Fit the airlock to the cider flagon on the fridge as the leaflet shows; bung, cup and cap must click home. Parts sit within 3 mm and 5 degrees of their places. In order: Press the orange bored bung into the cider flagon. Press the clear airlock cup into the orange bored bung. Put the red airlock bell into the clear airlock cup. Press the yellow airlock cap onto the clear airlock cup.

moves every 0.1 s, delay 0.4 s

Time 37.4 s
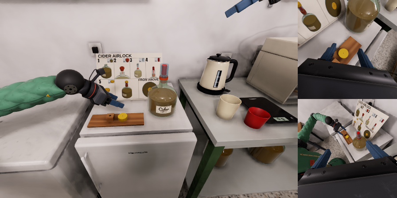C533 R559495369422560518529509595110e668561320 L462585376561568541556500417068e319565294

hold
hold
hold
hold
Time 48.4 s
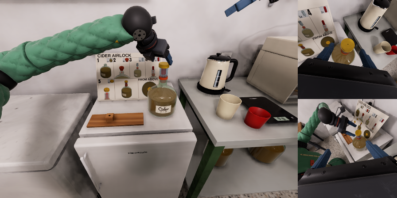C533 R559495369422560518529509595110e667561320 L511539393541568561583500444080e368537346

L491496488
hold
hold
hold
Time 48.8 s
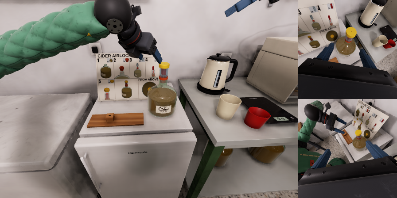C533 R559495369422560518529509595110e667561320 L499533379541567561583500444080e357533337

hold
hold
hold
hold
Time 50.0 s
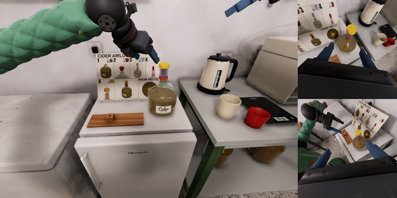C533 R559495369422560518529509595110e667561320 L497532376541568561583500444080e355533336

hold
hold
hold
hold
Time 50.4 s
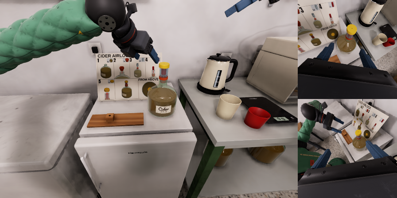C533 R559495369422560518529509595110e667561320 L497532376541568561583500444080e355533336

done
